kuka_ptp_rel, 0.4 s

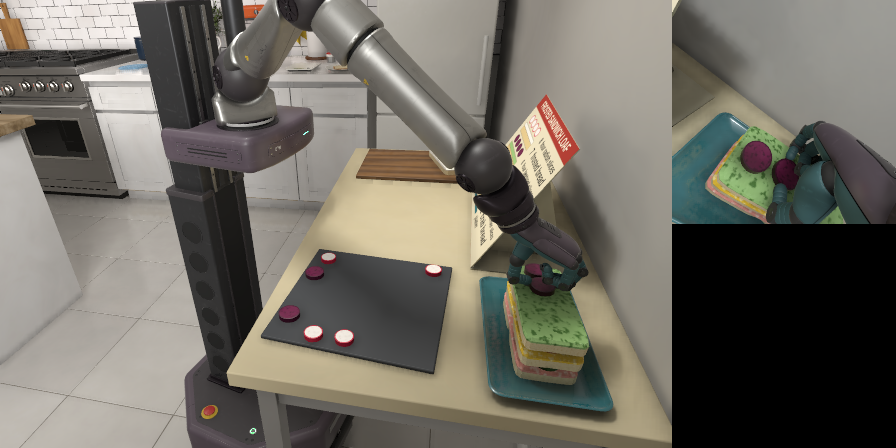R joints 31 65 21 68 13 20 -52, 711 -152 86, 0 0 -100, 97 24 0, 19, tips 16 23 106, 17 71 108, 6 43 73, -10 41 64, -22 39 59. Torso joints 768. Base. Camera 683 -800 522, -40 78 -47, 90 44 -4

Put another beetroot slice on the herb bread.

PTP_REL {A1 0.01, A2 0.08, A3 0.01, A4 -0.03, A5 0.01, A6 -0.03, A7 -0.05}
GRIP(20.7)
SET_thumb({thumb_x -0.1, thumb_y -3.7, thumb_z 0.9})
SET_index({index_x 0.0, index_y 2.7, index_z 0.6})
SET_ring({ring_x 0.1, ring_y -0.1, ring_z 1.3})
